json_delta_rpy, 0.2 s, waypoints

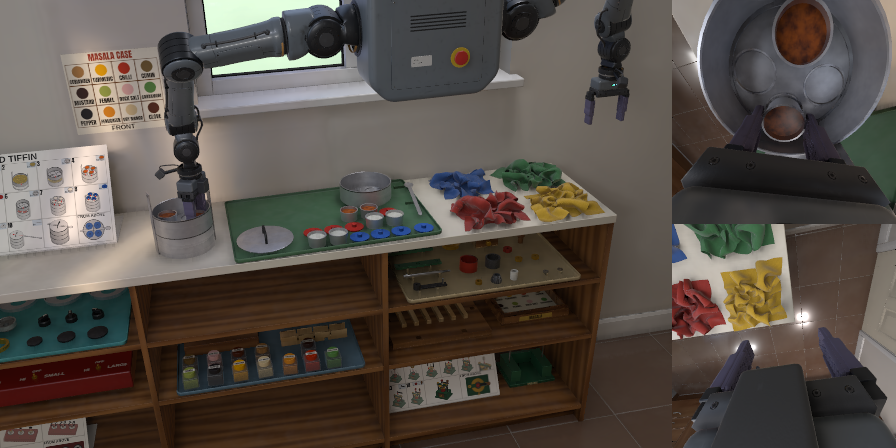R 166 -627 1125, 0 0 -100, 0 -100 0, 94. L 249 605 944, 0 0 -100, 89 -46 0, 55. Base. Camera -1623 566 1822, 87 -17 -45, -22 -98 -4

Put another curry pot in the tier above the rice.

{"left": {"position": {"x": 0.1, "y": -0.1, "z": -6.5}, "rotation": {"roll": 0.1, "pitch": -0.1, "yaw": 0.0}, "grip": 0.69}, "base": {"forward": -0.1, "left": 0.2, "turn_left": 0.0}}
